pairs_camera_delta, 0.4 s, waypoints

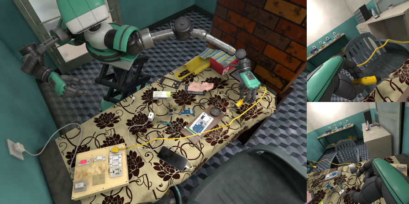R -302 -65 805, 81 8 58, 33 75 -57, 25, tips 15 19 124, 15 74 125, 7 44 74, -10 40 66, -21 39 59. L 460 -15 937, 5 82 57, -33 -52 79, 12, tips 15 -32 124, 24 -58 124, 6 -60 125, -10 -43 56, -22 -42 50. Camera 937, -7 -58 -81

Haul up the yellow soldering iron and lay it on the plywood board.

R: position x=+0 y=+0 z=+0 grip=+1 thumb thumb_x=+0 thumb_y=+0 thumb_z=+0 index index_x=+0 index_y=+0 index_z=+0 middle middle_x=+0 middle_y=+0 middle_z=-1 ring ring_x=+0 ring_y=+0 ring_z=+0 little little_x=+0 little_y=+0 little_z=+0 | L: position x=-5 y=+44 z=+62 rotation rx=-1.4 ry=-13.3 rz=+5.9 grip=-12 thumb thumb_x=+0 thumb_y=-18 thumb_z=-6 index index_x=-1 index_y=+2 index_z=+0 middle middle_x=-1 middle_y=+13 middle_z=-7 ring ring_x=+0 ring_y=+0 ring_z=+0 little little_x=+1 little_y=+1 little_z=+0
